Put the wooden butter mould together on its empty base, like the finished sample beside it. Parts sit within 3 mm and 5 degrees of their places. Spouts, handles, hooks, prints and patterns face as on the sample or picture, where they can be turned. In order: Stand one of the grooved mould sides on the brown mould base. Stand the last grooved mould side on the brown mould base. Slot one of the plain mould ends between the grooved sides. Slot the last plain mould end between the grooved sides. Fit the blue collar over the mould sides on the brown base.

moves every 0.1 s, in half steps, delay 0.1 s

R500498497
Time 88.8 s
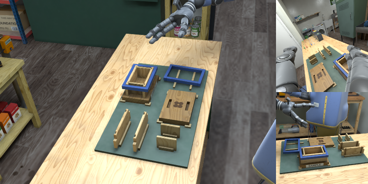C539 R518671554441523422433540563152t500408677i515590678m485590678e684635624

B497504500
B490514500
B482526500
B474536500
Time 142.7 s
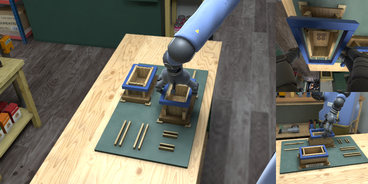C539 R528718520510588546404496527117t500428677i515567678m485567678e600579520

R500508500
R498508499
R500508497
R501508496
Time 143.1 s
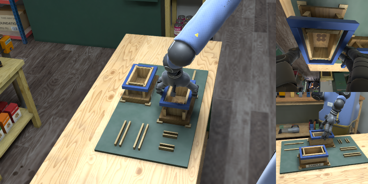C539 R528721520510588546404496527117t500428677i515567678m485567678e599579519

R501508496
R500508497
R500508497
R500508497
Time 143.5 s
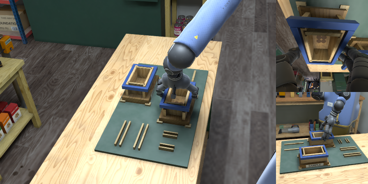C539 R528723520510588546404496527117t500428677i515567678m485567678e597580520

R500508497
R500506497
R500502497
hold
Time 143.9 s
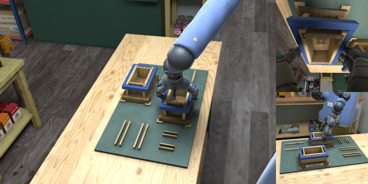C539 R528725520510588546404497527117t500428677i515567678m485567678e596581521

hold
Rt500517501i500486501m500487501
R501498498t500499500i500500501m500500501
R501496498t500499500i500501500m500501500
R500494497t500498500i500502500m500502500
R500488497t500497500i500503500m500503500
R500480497t500494500i500509500m500508500e506490492
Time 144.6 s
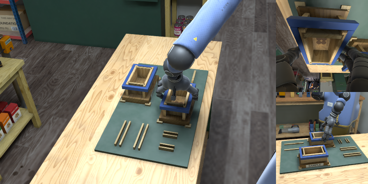C539 R528725520510588546404496527122t500425676i515569678m485569678e596581521

R502466497t500490500i500515500m500515500e514482488
R505452494t500489501i500514501m500518500
R516436489i500510500
R528426486t500497501i500507500e548458486
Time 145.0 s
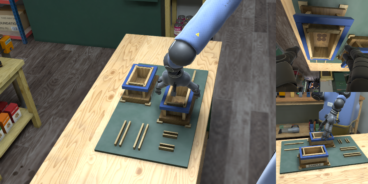C539 R529716520510588546404496527152t500413677i515586678m485588678e603575518

R539428481t500496500m500501500
R544438478t500497499i500502500
R536456482
R522472487
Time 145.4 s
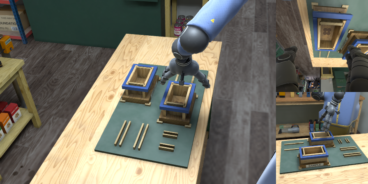C539 R536703516509588546404496527152t500409677i515591678m485591678e612568516

R510486493
hold
hold
hold
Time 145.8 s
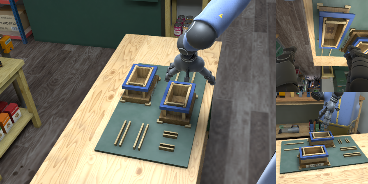C539 R540700515509588546404496527152t500408676i515591678m485591678e616566516

hold
hold
hold
hold
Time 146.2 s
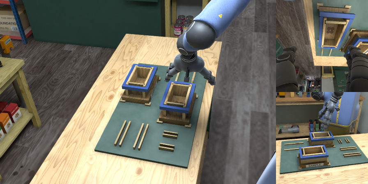C539 R540700515510588546404496527152t500408676i515591678m485591678e616566516

hold
hold
hold
hold
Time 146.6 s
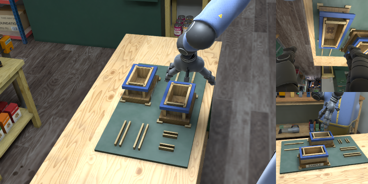C539 R540700515510588546404496527152t500408676i515591678m485591678e616566516

done
